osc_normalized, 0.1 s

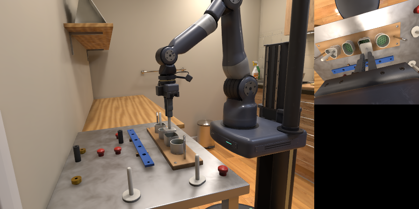R 407 19 150, 0 0 -100, -5 100 0, 11. Base. Camera 644 725 342, -26 -95 -20, -96 27 -6

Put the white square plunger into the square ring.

[-0.011, -0.008, -0.006, 0.000, 0.000, 0.000, 1.00, 0.000, 0.000, 0.000]
